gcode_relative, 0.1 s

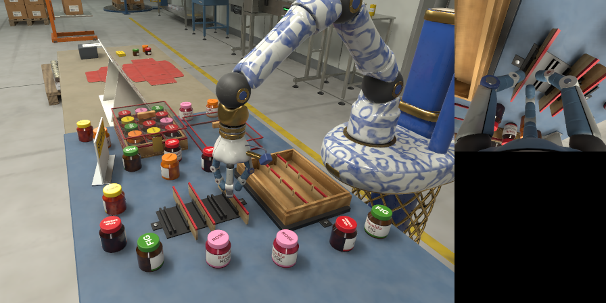R 582 62 56, 0 -1 -100, 100 -1 0, 21, tips 0 -19 146, 16 9 146, -16 9 146. Base. Camera 890 666 545, -38 -78 -49, -90 43 2

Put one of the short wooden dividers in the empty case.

G91 G1 X-0.1 Y-0.1 Z-4.7 A0.0 B0.0 C0.0 S21.3
